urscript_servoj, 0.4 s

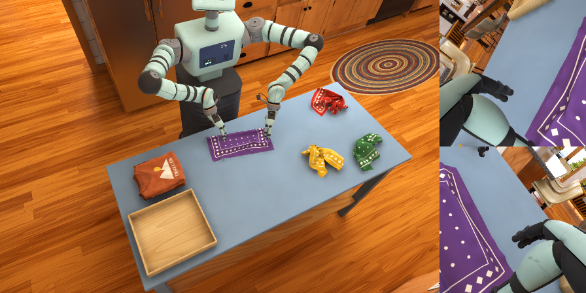R joints 105 59 -115 137 56 -72 131, 401 -126 950, 0 0 -100, 98 18 0, 81, tips 13 -9 104, 18 87 105, 3 88 105. L joints 94 58 -100 115 64 -48 78, 486 98 951, 0 0 -100, -84 54 0, 81, tips 13 9 104, 18 -88 105, 3 -88 105. Torso joints 275. Base. Camera 1184 -519 2098, -50 26 -82, 42 91 3
servoj([1.8362, 1.0230, -2.0048, 2.3826, 0.9765, -1.2569, 2.2822]) # right
rq_move(0) # right
set_thumb([0.013, -0.009, 0.104]) # right
set_index([0.018, 0.087, 0.105]) # right
set_middle([0.003, 0.088, 0.105]) # right
servoj([1.6493, 1.0206, -1.7515, 2.0020, 1.1214, -0.8302, 1.3624]) # left
rq_move(0) # left
set_thumb([0.013, 0.009, 0.104]) # left
set_index([0.018, -0.088, 0.105]) # left
set_middle([0.003, -0.088, 0.105]) # left
set_torso([0.275])
set_base([0.000, 0.000, 0.0000])

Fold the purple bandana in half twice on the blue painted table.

servoj([1.8260, 1.0159, -1.9965, 2.3817, 0.9187, -1.1732, 2.1630]) # right
set_thumb([0.013, -0.010, 0.104]) # right
set_index([0.018, 0.088, 0.104]) # right
set_middle([0.003, 0.089, 0.105]) # right
servoj([1.6690, 0.9958, -1.7785, 1.9313, 1.2058, -0.6919, 1.1069]) # left
set_middle([0.003, -0.089, 0.105]) # left
set_base([0.000, 0.000, -0.0001])
